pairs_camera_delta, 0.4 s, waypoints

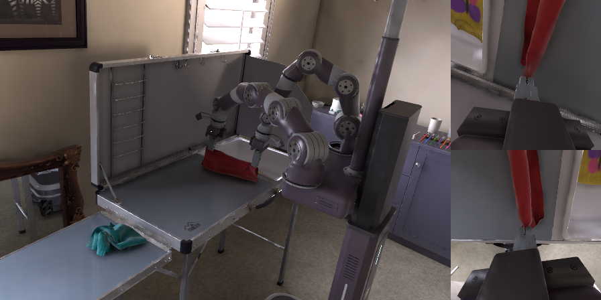R 129 59 1732, -22 89 40, 42 -28 86, 2. L -64 -13 1820, -22 81 54, -43 42 -80, 2. Base. Camera 1580, 11 -92 -37

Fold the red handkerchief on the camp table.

R: position x=-6 y=+11 z=-3 rotation rx=+0.2 ry=-0.1 rz=+1.2 grip=+2 | L: position x=-4 y=+15 z=+4 rotation rx=-0.5 ry=+0.4 rz=+0.0 grip=-1 | base forward=+0 left=+0 turn_left=+0.0
